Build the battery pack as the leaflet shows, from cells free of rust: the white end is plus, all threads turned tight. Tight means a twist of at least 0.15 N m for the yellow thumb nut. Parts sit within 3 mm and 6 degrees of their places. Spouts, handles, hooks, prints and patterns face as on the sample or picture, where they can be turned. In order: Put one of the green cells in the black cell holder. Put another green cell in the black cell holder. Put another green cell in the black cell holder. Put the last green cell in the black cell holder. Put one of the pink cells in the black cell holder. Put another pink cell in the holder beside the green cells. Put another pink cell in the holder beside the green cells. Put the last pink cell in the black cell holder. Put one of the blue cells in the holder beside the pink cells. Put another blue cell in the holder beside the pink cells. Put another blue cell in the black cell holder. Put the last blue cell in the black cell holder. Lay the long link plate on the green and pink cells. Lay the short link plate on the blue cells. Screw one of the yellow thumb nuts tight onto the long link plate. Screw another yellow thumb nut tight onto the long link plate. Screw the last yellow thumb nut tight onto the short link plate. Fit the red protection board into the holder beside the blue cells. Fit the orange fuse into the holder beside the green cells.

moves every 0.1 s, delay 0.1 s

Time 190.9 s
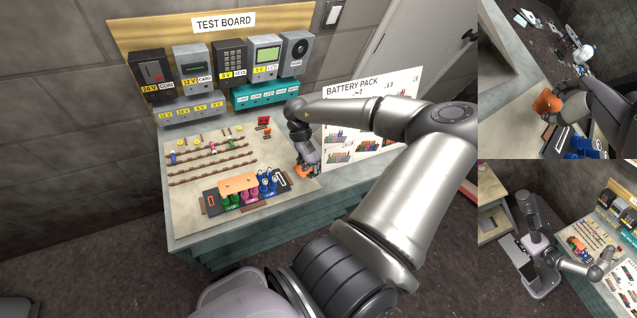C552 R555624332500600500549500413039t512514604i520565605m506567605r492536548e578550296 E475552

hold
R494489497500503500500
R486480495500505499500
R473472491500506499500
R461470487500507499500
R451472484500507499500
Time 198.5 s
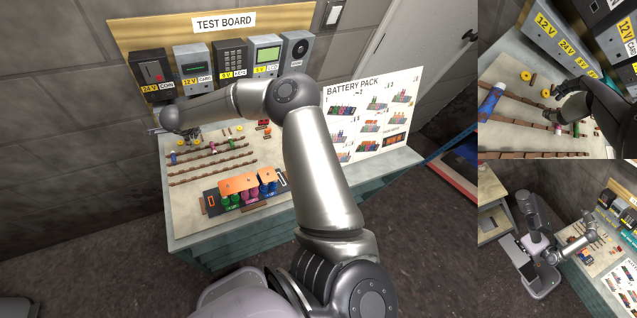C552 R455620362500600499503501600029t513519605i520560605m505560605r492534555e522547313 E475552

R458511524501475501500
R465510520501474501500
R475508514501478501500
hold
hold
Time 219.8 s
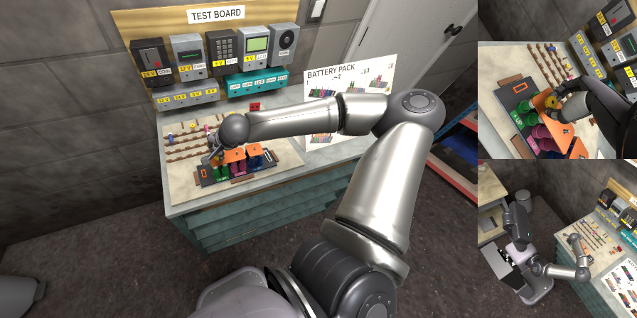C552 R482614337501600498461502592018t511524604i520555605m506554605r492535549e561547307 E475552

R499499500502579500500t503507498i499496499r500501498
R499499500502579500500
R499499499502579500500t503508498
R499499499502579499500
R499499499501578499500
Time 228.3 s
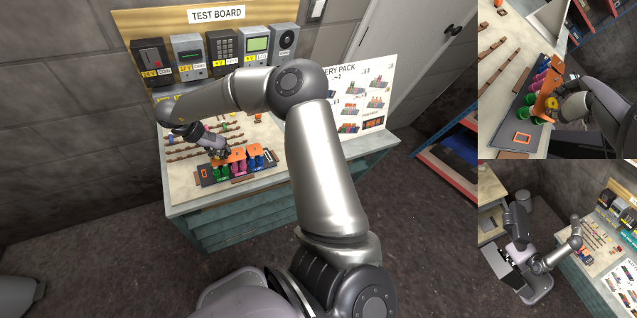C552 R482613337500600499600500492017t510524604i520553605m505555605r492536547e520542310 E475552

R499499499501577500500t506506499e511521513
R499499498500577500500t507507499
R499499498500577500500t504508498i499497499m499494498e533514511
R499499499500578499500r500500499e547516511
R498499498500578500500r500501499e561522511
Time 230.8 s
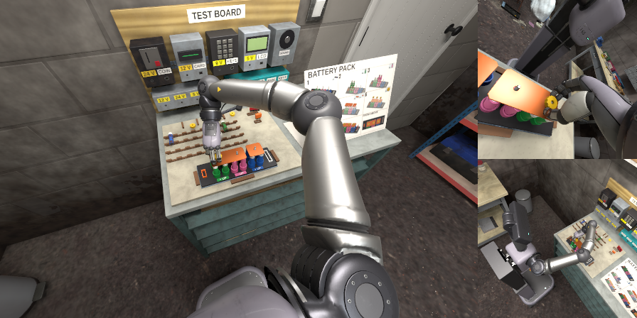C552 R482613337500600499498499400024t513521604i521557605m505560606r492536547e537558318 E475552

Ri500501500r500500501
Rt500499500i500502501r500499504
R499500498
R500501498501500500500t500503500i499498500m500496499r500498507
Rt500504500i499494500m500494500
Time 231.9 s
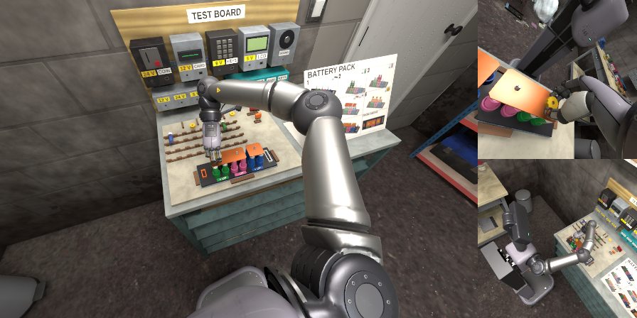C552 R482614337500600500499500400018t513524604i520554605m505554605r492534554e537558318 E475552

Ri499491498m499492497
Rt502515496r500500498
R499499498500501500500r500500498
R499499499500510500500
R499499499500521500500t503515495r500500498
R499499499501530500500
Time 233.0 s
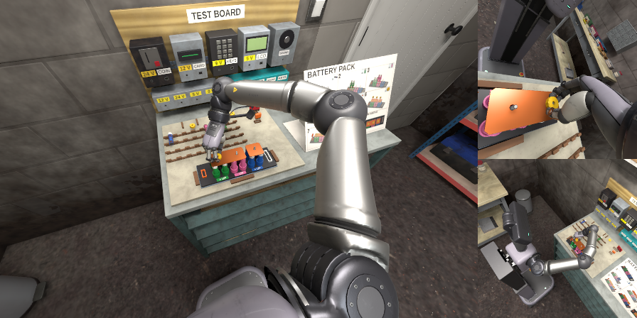C552 R482614337501600500452501412015t509525604i520552605m505554605r492535548e547557316 E475552

R498499500500537500500t510521492
R498499500500536500500i498491497m499488495
R498499500500528500500
Rt514521493
hold
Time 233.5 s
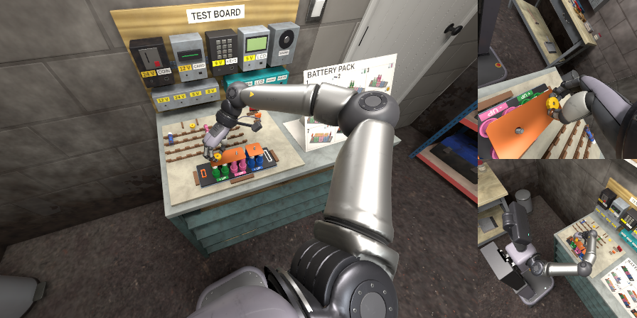C552 R482614337500600500419500441015t506526603i520551605m506555605r492536547e557555312 E475552

hold
Rt516522492
hold
Rt513518494i498493497m499490496
Rt505507499i499497499m500496499
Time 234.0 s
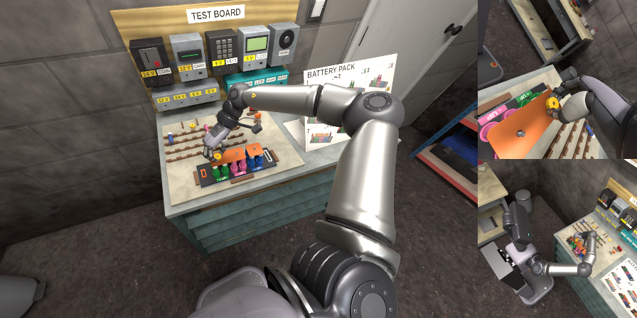C552 R482614337500600500417500445015t508525604i521551605m506555605r492536547e559555311 E475552

Rt499500500i500501500m500501500
Rt499498500i500502500m500502500
Rt500497500i500504500m500503500
Rt501496500i500504500m500504500
Rt503495500i499506500r500499503
Rt505497500r500498505
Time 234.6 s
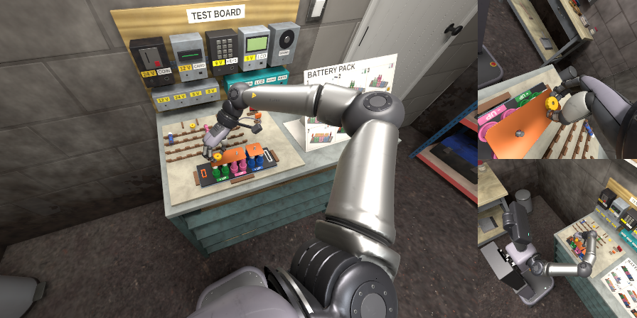C552 R482614337500600500416500445023t506521604i521555605m506558606r492536547e559555311 E475552

Rr500498505
Rt503500500r500499505
Rt502500500
hold
R499498499r500500501
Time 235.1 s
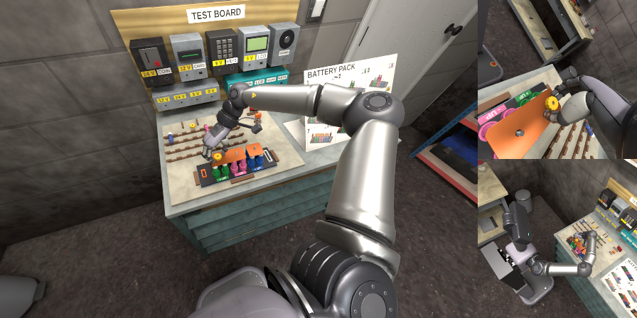C552 R482614337500600500417500445029t512519604i520560605m506560606r492534554e559555311 E475552

R499490499
R499480499
R500480499
R500486499
R500493499
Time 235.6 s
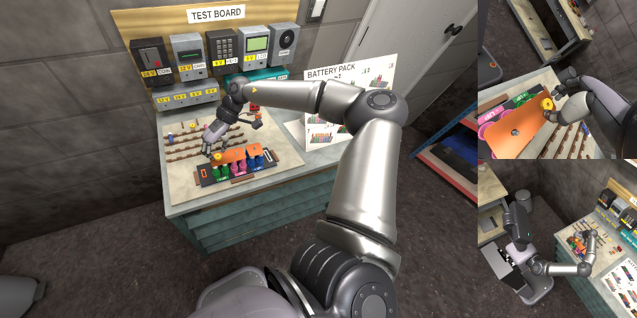C552 R482609337500600500417500445029t512519604i520560605m506560606r492533555e559553311 E475552

hold
hold
hold
B501500500
B509500500
B523499500
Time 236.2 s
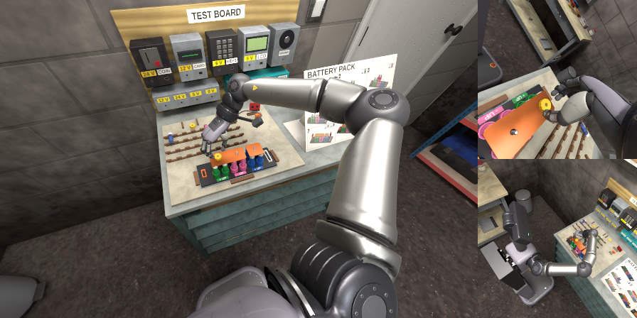C552 R482608337500600500417500445029t512519604i520560605m506560606r492533555e559553311 E475552

R498501502500500500500 B536498500
B540498500
B533499500
B517499500
hold
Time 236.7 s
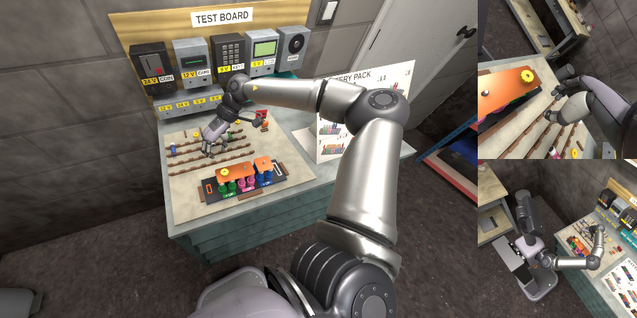C553 R483609336500600499417500445029t512519604i520560605m506560606r492533555e560553308 E475552

hold
hold
hold
hold
hold
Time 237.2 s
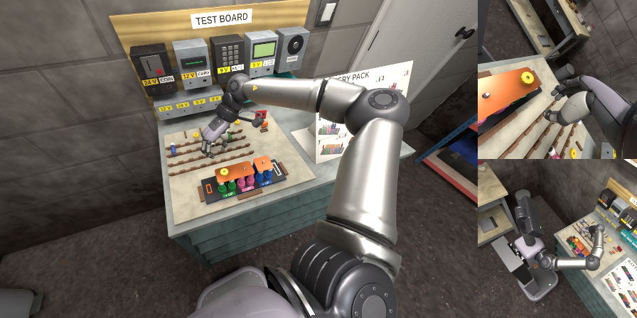C552 R482608337500600500417500445029t512519604i520560605m506560606r492533555e559553310 E475552

hold
R500499498500478500500
R499499499500457500500
R499500500500438500500
R498500500500430500500
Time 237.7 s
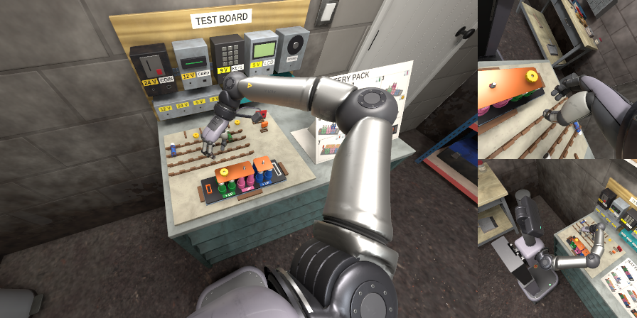C552 R482608337500600501432501427029t512519604i520560605m506560606r492533555e556554312 E475552

R498499499499427500500
R499499498499427500500
R499499498499426500500
R499499498499426499500
R499499498500426499500e461485493
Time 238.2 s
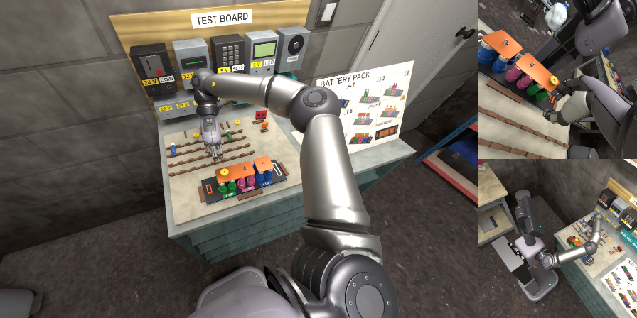C552 R483609337500600501531501405029t512519604i520560605m506560606r492533555e532556317 E475552

R498498498500427499500e465469485
R499498498500427499500e469456477
R501498500499429499500e478456475
R504498508499440499500e487466479
R506499519499454499500e493478486
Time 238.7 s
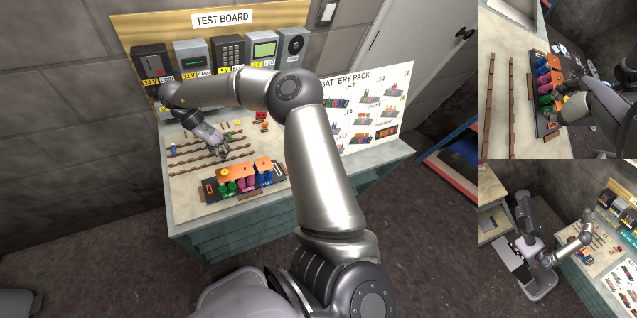C552 R482608337500600501592501462029t512519604i520560605m506560606r492533555e522545312 E475552

R509502532500465499500e498491494
R510505542500471500500e501501501
R512508549500473500500
R512509551500474500500
R513511552500474500500
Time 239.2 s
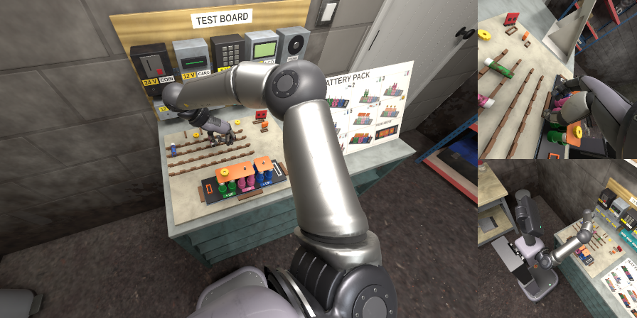C552 R486610351500600500600500507029t512519604i520560605m506560606r492533555e521541309 E475552

R513511552501474500500
R513511552501474500500
R513511552501474500500
R513512552500474500500
R513512552500474500500
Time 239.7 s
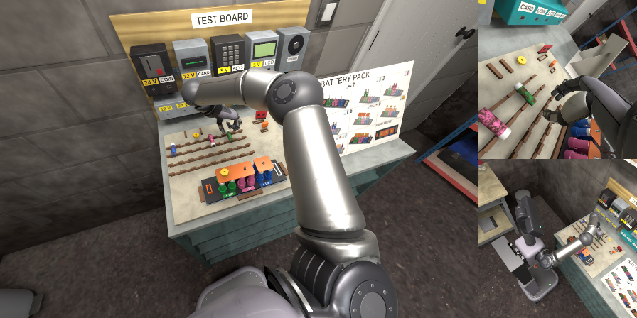C552 R491614371500600500591500540029t512519604i520560605m506560606r492533555e523547313 E475552

R513513551501474500500
R513513551501474500500
R512514551501474500500
R511514550501474500500
R510514543501474500500
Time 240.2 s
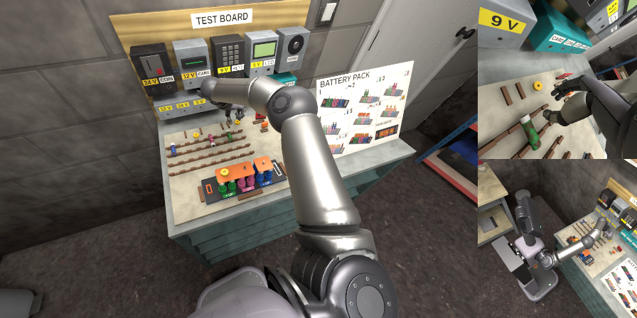C552 R496620393500600500570500572029t512519604i520560605m506560606r492533555e524558317 E475552

R508512533501475500500
R506508521501481500500
hold
hold
hold
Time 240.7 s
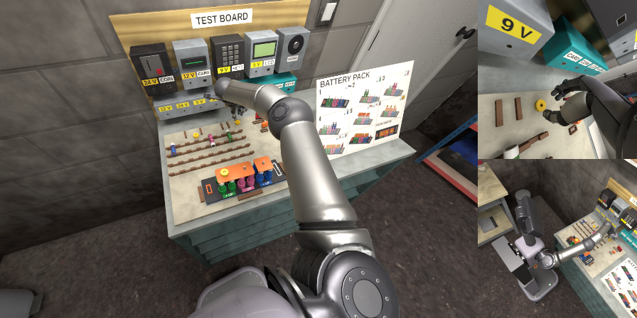C552 R499624402501600500552500586029t512519604i520560605m506560606r492533555e526563319 E475552

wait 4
R499498498
R499498497
hold
R499498498
hold
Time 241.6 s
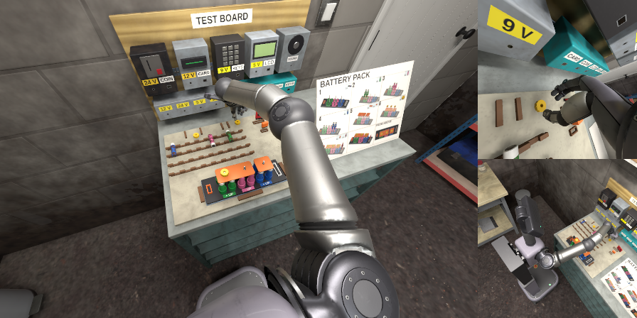C552 R499624402500600500551499586029t512519604i520560605m506560606r492533555e526562319 E475552

hold
hold
R499513499500500501500
R499525500
R499529500
R499523500499500500500
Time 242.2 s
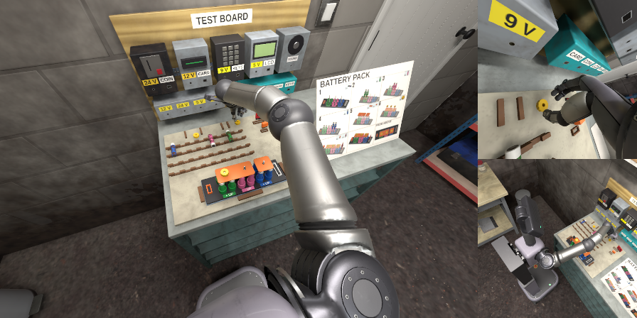C552 R498627402500600500551500586029t512519604i520560605m506560606r492533555e526564319 E475552

R500513499
R500506498500500500500
hold
R500500499t501503501i500497501m499495500
Rt501504501i500496501m499494500
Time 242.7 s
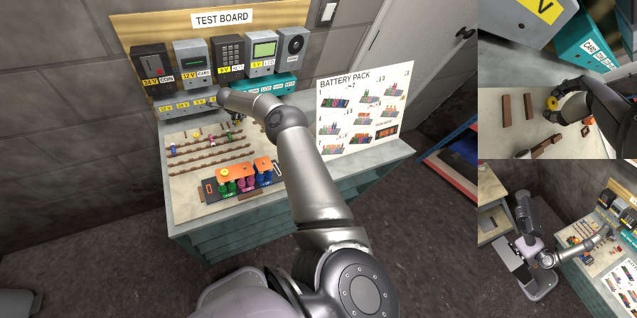C552 R498633402499600500551501586029t512519604i520560605m506560606r492533555e525568319 E475552

Rt500504500i500495500m500494500
Rt500505500i500494500m500495500
Rt500501499i500498499m500499499
Rt501505499i499497499m500498499r500500499
Rt501507499r500500498
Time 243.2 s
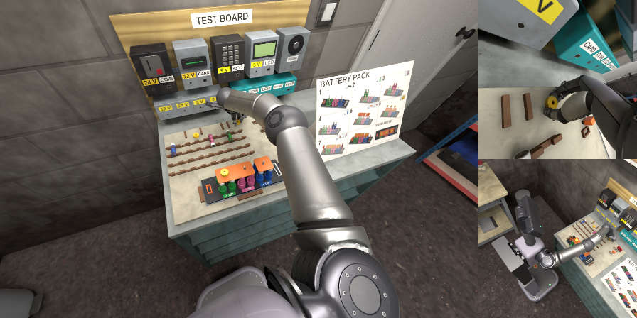C552 R499633403499600500551500586019t513522605i520554606m505554606r492533555e525568319 E475552

Rt501507498m500497499r500500497
R499498498i500496499
R499493498i500495499m500496499r500500498
R499485498t500506499r500500498
R500472499t500507499r500500498
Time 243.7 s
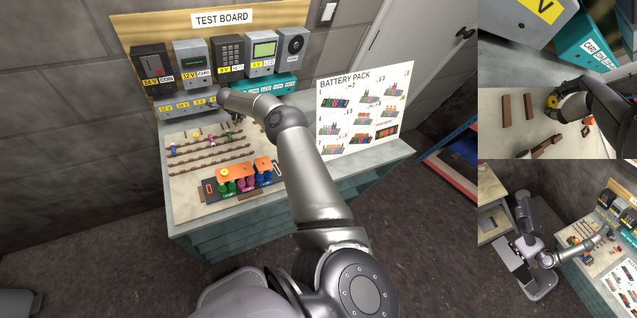C552 R498632402500600500551500586018t513523604i520554605m505553605r492534552e525567319 E475552

R500462499r500501498
R500466499t501508498
Rr500501499
Rr500501499
hold
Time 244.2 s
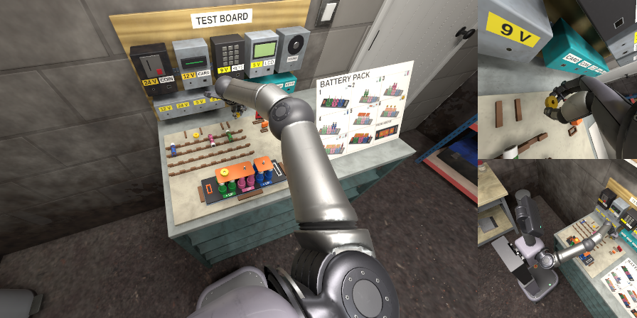C552 R498622403499600500551500586017t513523604i520554606m505553605r492535549e526562319 E475552

hold
Rt501508498r500501499
B499500500
Rm500496498 B490500500
Rr500500499 B476499501
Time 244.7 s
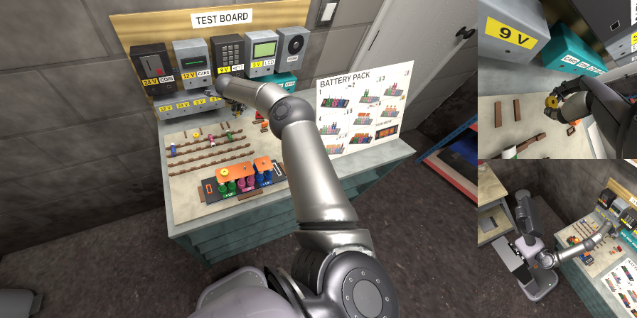C552 R499622402499600500551501586017t513523604i520554606m505553605r492536548e526562318 E475552

B463498502
B461498502
B470499501
B486500500
hold
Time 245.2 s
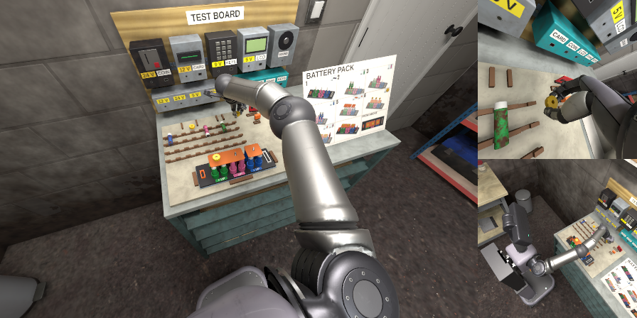C552 R498621403499600500551500586017t513523604i520554606m505552605r492536547e525562321 E475552

hold
hold
hold
hold
hold
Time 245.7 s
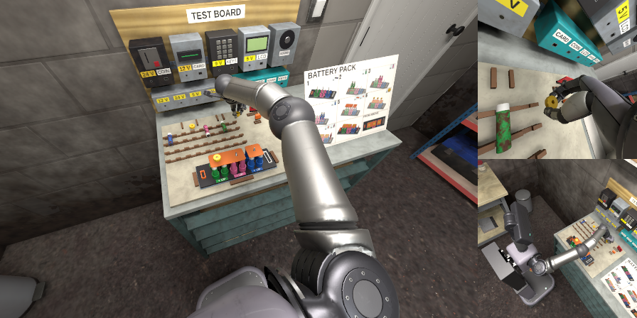C552 R498622403499600500551500586017t513523604i520554606m505552605r492536547e526562319 E475552

hold
R500495491500492500500
R500491482500484500500
R500486469500477500500
R500485459500474501500
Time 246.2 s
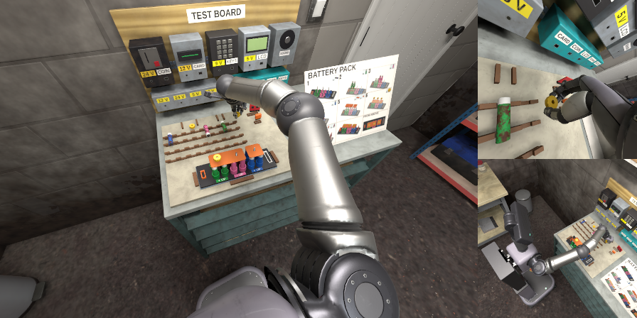C552 R499621400500600500544500590017t513523604i520554606m505552605r492536547e530559318 E475552

R499485453500473501500
R499487450500473501500
R498488448500473501500
R498488448500472501500
R498488448499472501500t501509498i499495498m500497499
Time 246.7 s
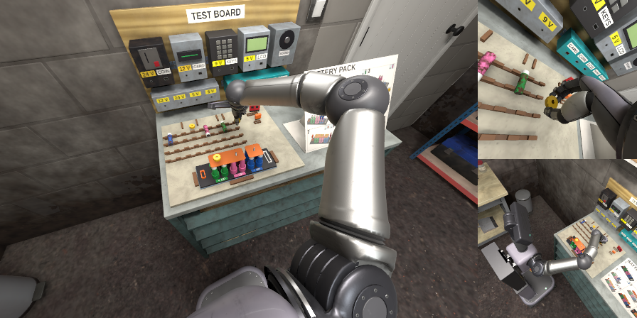C552 R499616383499600500510500600017t513523604i520554606m505552605r492536547e549548312 E475552

R498488448499472501500
R498489448499473500500
R498489448500473500500
R499490449500473500500
R499490449499473501500
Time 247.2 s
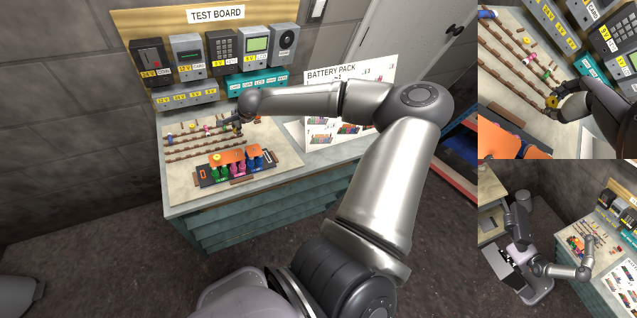C552 R498611364498600499474500596017t513523604i520554605m506552605r492536547e566547304 E475552

R499491449499473501500
R499492450499473501500
R498494457499473500500
R498497465499474500500
R498498478500480500500
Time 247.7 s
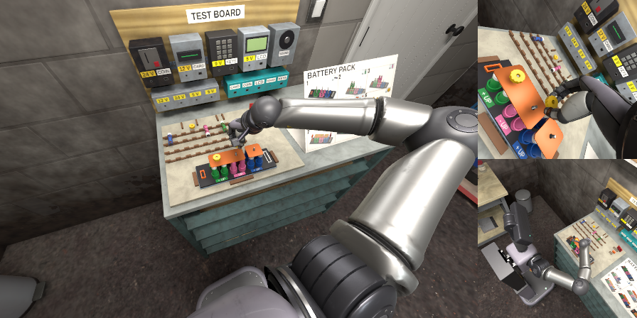C552 R498609345498600498441500581017t513523604i520554605m506552605r492536547e579552297 E475552

hold
hold
hold
hold
hold
hold
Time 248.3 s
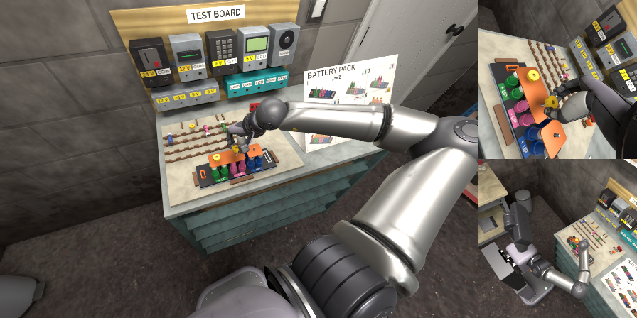C552 R498608341498600498431500572017t513523604i520554605m506552605r492536547e582555295 E475552

hold
R500500500
R500501500
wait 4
R499501500
R498503500501500499500
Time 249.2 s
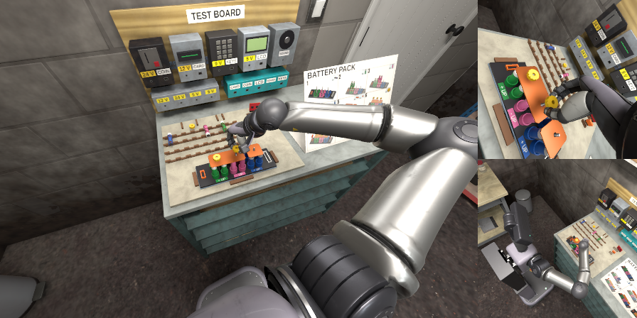C552 R498609342498600498431500572017t513523604i520554605m506552605r492536547e583556295 E475552

R498505501501500498500
R497506500502500498500
R498506500
R498507499
R499508499
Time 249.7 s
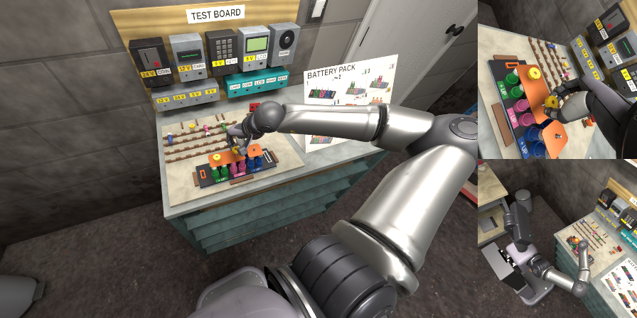C552 R497611342500600500431500572017t513523604i520554605m506552605r492536547e582555295 E475552

R499508499
hold
hold
hold
hold
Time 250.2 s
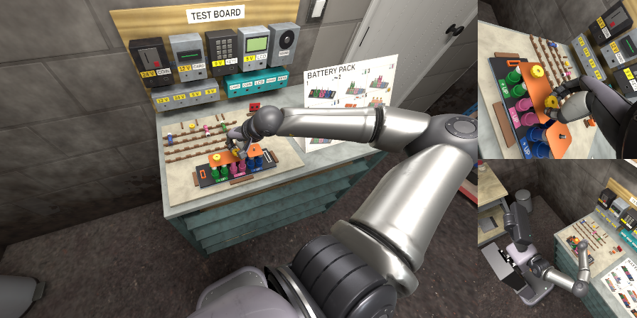C552 R497613342500600500431500572017t513523604i520554605m506552605r492536547e581555296 E475552

R499499500500519500500t502509498i499495499e495497504
R499499499500538499500
R499499499500557499500
R498498499501568499500
R498498499502574500500e441463521
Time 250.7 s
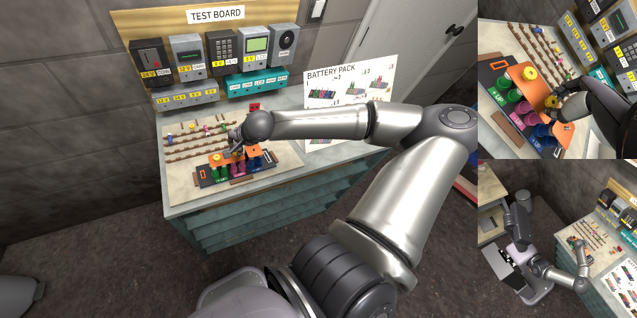C552 R497614342501600498462502593017t513524604i520554605m506552605r492536547e577552298 E475552

R498498499502577500500
R498498499503578500500
R498498500502579500500
R498498500502579499500
R498498500501579499500
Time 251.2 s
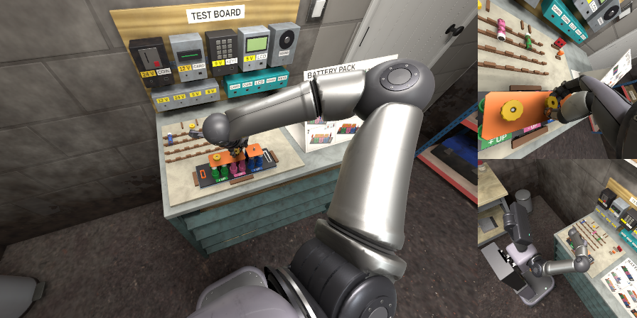C552 R498613342500600499558501581018t512522605i520553605m506552605r492536547e554540306 E475552

R498499500501578499500
R498499499501578500500
R498499499500578500500
R498498500500579500500t505511497i499497499m499497499
R498499500500579500500e485515509
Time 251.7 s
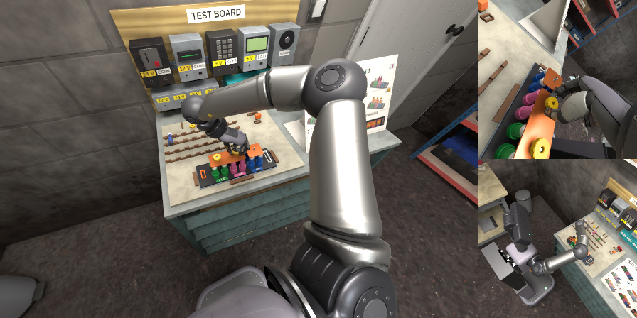C552 R497613341500600500600500492017t511523604i520553605m506553605r492536547e536541311 E475552

R498499501500579500500
R499499501500579500500
R500499501500579500500t504508498
R500498501500579500500
R500499501500579501500e545512501
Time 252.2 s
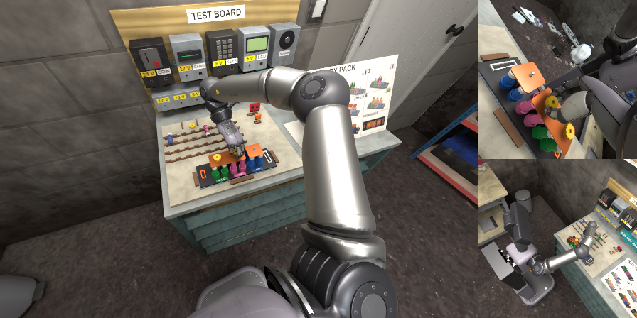C552 R497613341501600500544500410017t513524604i520554605m505553605r492536547e534547314 E475552

R500499501500580501500e561520499
R500499501500580501500e572525494
R501498501500580501500t501508498
R501498501500580501500
R500498500500580501500
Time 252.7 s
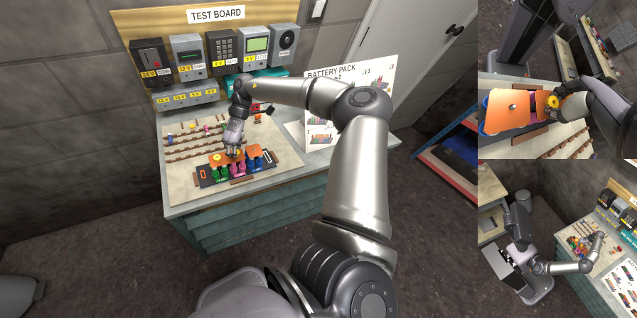C552 R497614341502600500438502422017t513524604i520555605m505554605r492536547e559554311 E475552

R500498500501580502500
R500498500501578502500
R499498500501576503500
R499498499501564503500t501504499i500496499m500497499
R499498499501544504500t500501500i500499500m500499500
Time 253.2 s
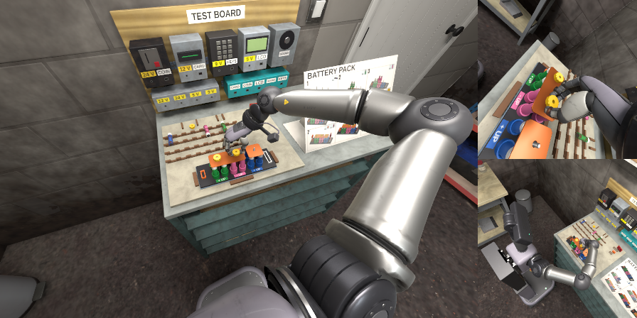C552 R497614342503600500401503511018t513524604i520555605m505554606r492536547e575549298 E475552

R499498499500514503500t500499500i500501500m500502500
R498499500500479501500t500498500i499503500m500503500
R499499500499451500500t500497500i500504500m500504500
R499499501499434500500i500503500
R499499500499426502500m500503500r500499502
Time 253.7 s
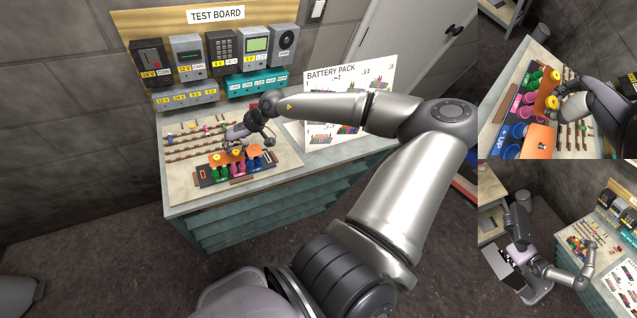C552 R497614342503600500401503490025t513521604i520559606m505558606r492536547e574552301 E475552

R497498499499423503500r500499504
R497498498499422503500
R497499498499421502500
R498499498499421501500r500499502
R498499498499421500500t500499500r500499503
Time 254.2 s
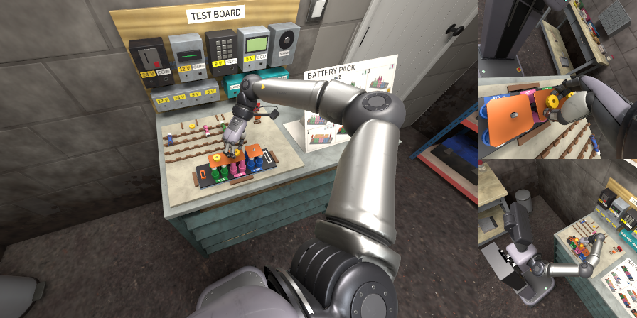C552 R497613342501600501448501415027t513520604i520560606m505560606r492535551e559555311 E475552

R499499498499422500500r500499503
R499499497499422500500r500500503
R499499498499422500500e461490501
R499498498499422500500m501499499e464475493
R499498498499422499500e469465486
